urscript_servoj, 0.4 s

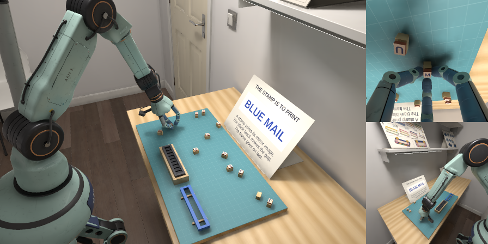R joints -31 29 117 -62 20 38, 434 213 41, 34 -6 -94, 62 77 18, 14, tips 0 -15 147, 13 8 147, -13 7 146. Torso joints 252. Base. Camera 169 -698 755, 26 76 -60, 94 -35 -3
servoj([-0.5445, 0.5140, 2.0393, -1.0777, 0.3519, 0.6672])
rq_move(230)
set_thumb([0.000, -0.015, 0.147])
set_index([0.013, 0.008, 0.147])
set_middle([-0.013, 0.007, 0.146])
set_torso([0.252])
set_base([0.000, 0.000, 0.0000])

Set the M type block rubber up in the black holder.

servoj([-0.5476, 0.4744, 2.0402, -0.9902, 0.3732, 0.5763])
rq_move(255)
set_thumb([0.000, -0.010, 0.144])
set_index([0.008, 0.005, 0.144])
set_middle([-0.008, 0.005, 0.144])
